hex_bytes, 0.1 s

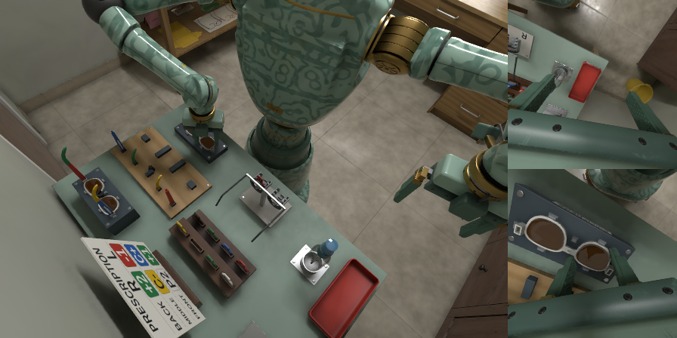R -105 719 518, 0 100 0, 100 0 -5, 51. L 347 449 183, 0 100 0, 85 0 -53, 110. Base. Camera 759, 5 86 50, 100 -6 0

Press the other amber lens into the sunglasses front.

8027FB7F980080080075C800800800800800800000800800800
